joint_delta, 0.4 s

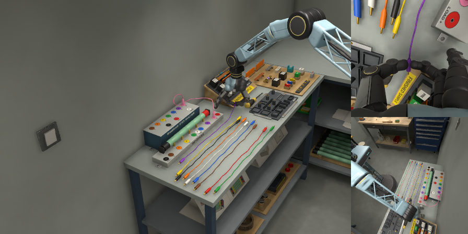R joints 27 63 5 67 -6 48 -35, 841 -351 42, 3 -2 -100, 97 24 3, 3, tips 0 -15 157, 30 100 175, 0 11 159, -30 102 173. Torso joints 605. Base. Camera 141 1331 1099, 46 -71 -52, -86 -51 -7

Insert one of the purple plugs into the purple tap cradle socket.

R547401548695536226510497t500516490i500500500m500474483r500493503 B500500500
